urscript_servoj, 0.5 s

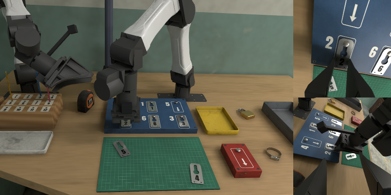R joints 27 -25 142 18 49 106, 252 -42 175, 19 83 -53, 81 18 56, 75. L joints 41 20 101 60 89 42, 277 70 34, -2 0 -100, -2 100 0, 29. Camera 929 66 478, -87 9 -48, 7 100 5
servoj([0.4670, -0.4382, 2.4714, 0.3119, 0.8548, 1.8435]) # right
rq_move(0) # right
servoj([0.7153, 0.3524, 1.7628, 1.0443, 1.5602, 0.7400]) # left
rq_move(157) # left

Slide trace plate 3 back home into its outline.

servoj([0.7108, 0.3512, 1.7545, 1.0365, 1.5721, 0.7377]) # left
rq_move(86) # left
